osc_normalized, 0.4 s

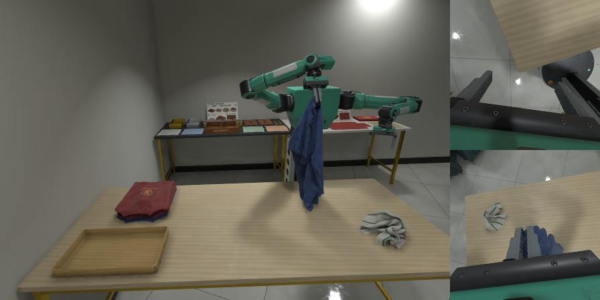R 636 -212 603, 57 -1 -82, -3 -100 -1, 8. L 440 302 275, 1 0 -100, -53 -85 -1, 110. Base. Camera 1788 -726 797, -94 4 -35, 6 100 -3

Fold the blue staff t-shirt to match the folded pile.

[0.000, 0.000, 0.000, 0.000, 0.000, 0.000, 0.90, 0.000, 0.000, 0.000, 0.000, 0.000, 0.000, -1.00, 0.000, 0.000, 0.000]
